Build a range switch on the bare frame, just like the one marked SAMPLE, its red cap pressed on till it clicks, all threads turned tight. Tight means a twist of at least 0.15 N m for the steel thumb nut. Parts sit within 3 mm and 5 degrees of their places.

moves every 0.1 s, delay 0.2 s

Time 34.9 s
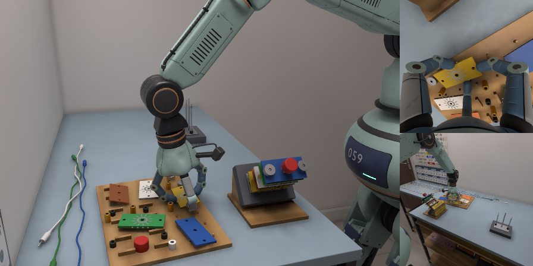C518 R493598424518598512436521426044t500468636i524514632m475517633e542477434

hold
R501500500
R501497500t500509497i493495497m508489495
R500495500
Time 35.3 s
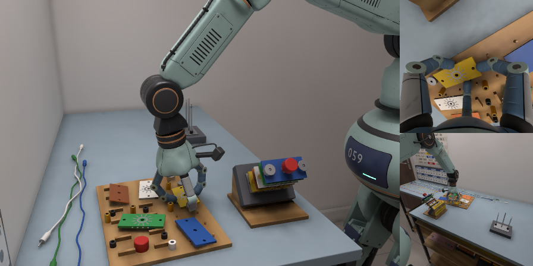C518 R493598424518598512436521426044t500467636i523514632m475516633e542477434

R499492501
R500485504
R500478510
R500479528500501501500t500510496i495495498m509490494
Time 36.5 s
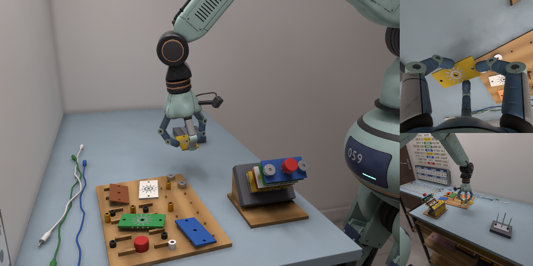C518 R493579466512599509434515426044t500467636i523513633m474515633e548458456

R499483562499501502500
R499482562500500503500i497496498
R499482561500500503500
R499482562500501503500
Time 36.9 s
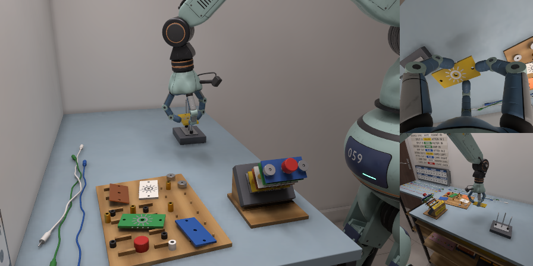C518 R492571494509599507433511427044t500467636i523513633m474515633e552455471

R499484560500501502500
R499485557500500502500
R499487548500500502500t500511495i498497498m508488494
R500496535501501502500
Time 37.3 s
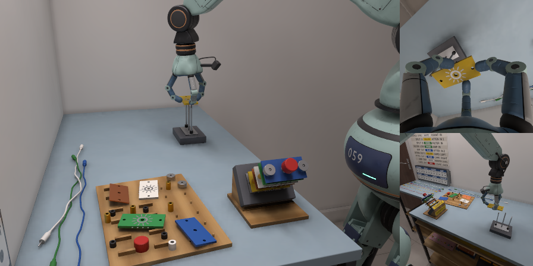C518 R492563521505600506432508427044t500467636i523513633m474515633e555455485

R500505521
R500506509
R500503503500500500500
R500500500
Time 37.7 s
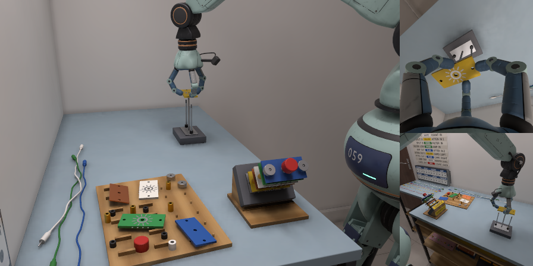C518 R492562535503600506432507427044t500467636i523512632m474515633e556458493

hold
hold
hold
R500502500499498500500i498498500
R500504499497496499500
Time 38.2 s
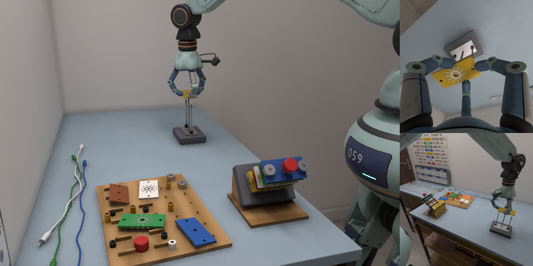C518 R492562535503600506432506427044t500467636i523512632m474515633e556459493

R500505499496497499500
R500507499497497499500
R500508500
R500508500
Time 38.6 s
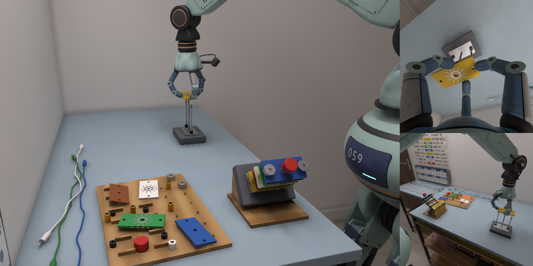C518 R491564534504600502434504425044t500467636i523512633m473515634e555461494

R500509500
R500510500
R500514500
R500520500t500510495i499499499
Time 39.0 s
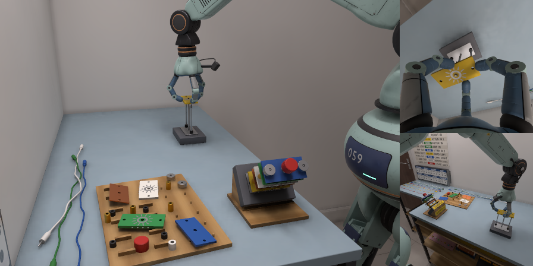C518 R492568534505600501436504423044t500467636i523512633m473515634e554464495

R499528500
R500535500
R499529500
R500520500
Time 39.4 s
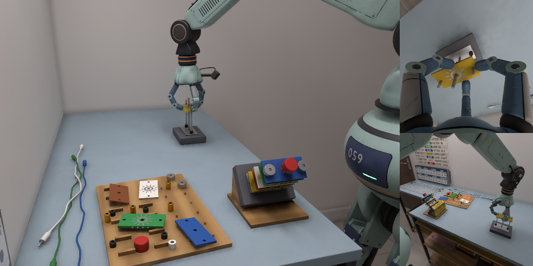C518 R492576534505600501436504423044t500467636i524512633m473515634e552468496

R500509500
R500503500
hold
Rm510488493
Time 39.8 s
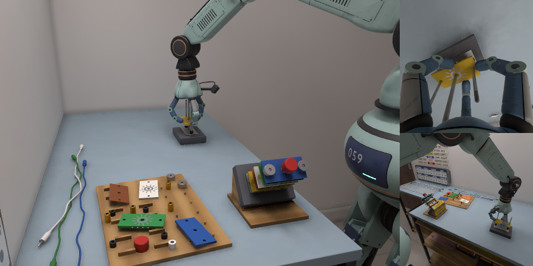C518 R492585534505600501436504423044t500467635i524512633m473515634e550473498

Rt500509496i498499500m510489493
Rt500501503i504503505m505494500
Rt500488510i519512514m488503512
Rt500468513i532520515m467518515
Rt500459508i538523509m457527510
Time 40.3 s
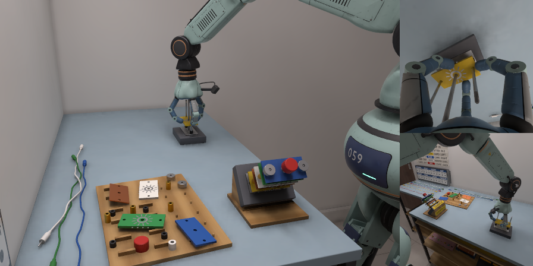C518 R492586534505600501436504423044t500467636i524512634m474515634e550473497

Rt500463502i527517502
Rt500480498
Rt500491498i509506498m494504498
hold
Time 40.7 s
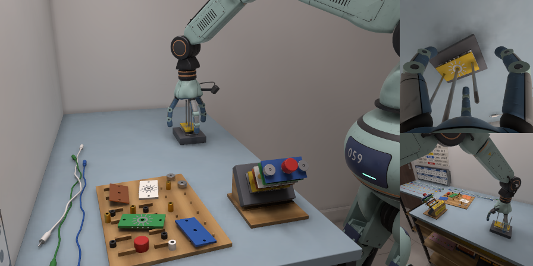C518 R492586534505600501436504423130t500427649i562535649m435537649e550473497

R500498500t500504500i497498499m504498500
R500489500t500515500i491494499m510494500
R500477500t500513500
R500463500t500510499i492495499m509495499
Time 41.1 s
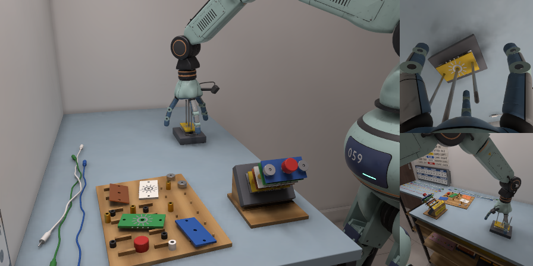C518 R492585534505600501436504423142t500419647i569540647m430540647e550473497

R500454498t500505499i490495499m509495499
R498452490499497500500t500504500i489494500m509495500
R497459479499494500500t500505500i489494500m510494500
R496481462499489500500t500506500i489494500m511494500
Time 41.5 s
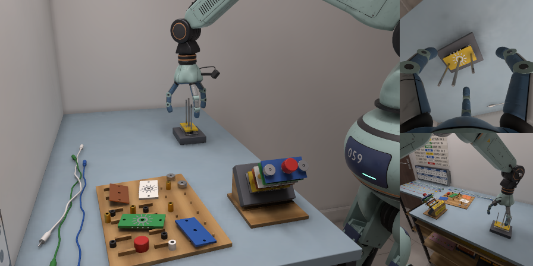C518 R492570534504600502436504423116t500434647i557533646m443533647e554464495

R494504448499484500500t500507500i489494500m510494500
R493516442499483500500t500508500i489494500m510494500
R493517441499483500500t500509500i489494500m510494500
R493516441499483501500t500509500i490494500m510494500
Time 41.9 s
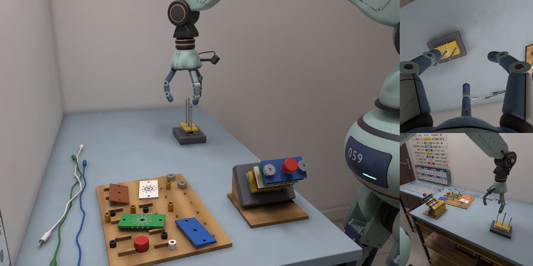C518 R490561519504600501449503414092t500441647i544525646m455526647e556455486

R493515441499483501500t500509500i490494500m511494500
R494515441499483501500t500511500i490494500m511494500
R494516442499483501500t500512500i490494500m511494500
R493516443499483501500t500512500i490494500m511494500
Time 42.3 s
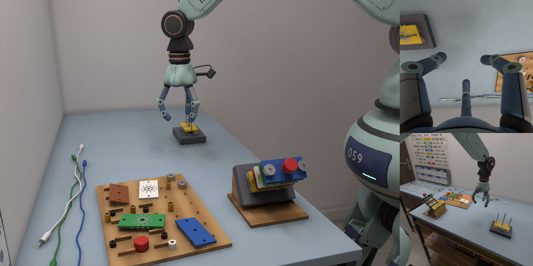C518 R486570489502600501476502403063t500453647i531518646m468518647e552455470

R493516441499482501500t500512500i490494500m511494500
R493516441499482501500t500512500i494496500m509495500
R494516443499483501500t500512500i496497500m505497500
R494516449499485501500t500512500i497498500m503498500
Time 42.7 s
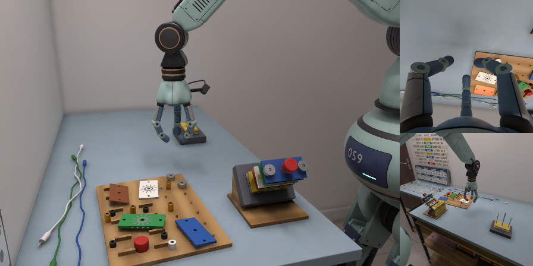C518 R484576467501600501500501400039t500466647i521512647m479512647e549457461

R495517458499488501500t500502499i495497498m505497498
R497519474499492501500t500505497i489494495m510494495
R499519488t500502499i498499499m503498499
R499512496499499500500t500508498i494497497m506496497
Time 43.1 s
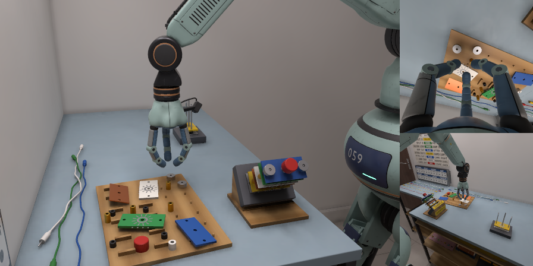C518 R481584443500600501524501403020t500479646i514508646m486508646e545464448

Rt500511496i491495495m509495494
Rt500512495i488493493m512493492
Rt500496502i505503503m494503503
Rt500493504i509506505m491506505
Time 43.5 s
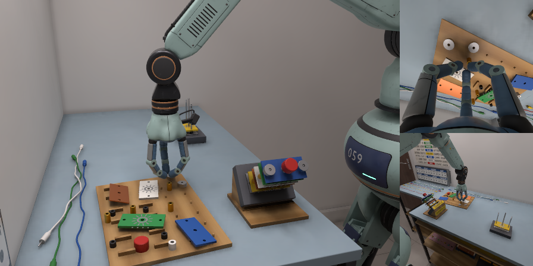C518 R481588441500600500526500403005t500486644i508504643m493504643e544466448

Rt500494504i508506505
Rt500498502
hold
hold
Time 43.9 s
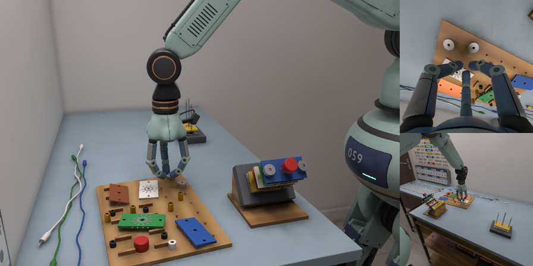C518 R481588441500600500526500403016t500483646i514508646m486507646e544466448

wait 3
R503495495500507500500
R507490489500517500500
R511492482500528500500
R515498476500537499500
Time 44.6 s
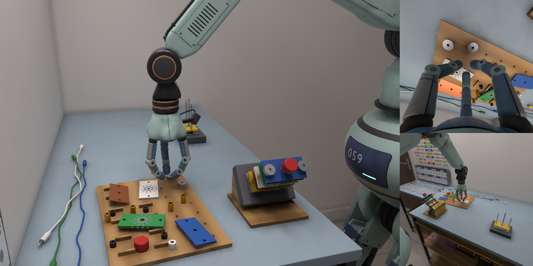C518 R481587440500600500521500402018t500483647i514508647m486508646e545465447

R516500474500540499500
R516501475500539500500
R511505481500529500500
R506509489500517499500
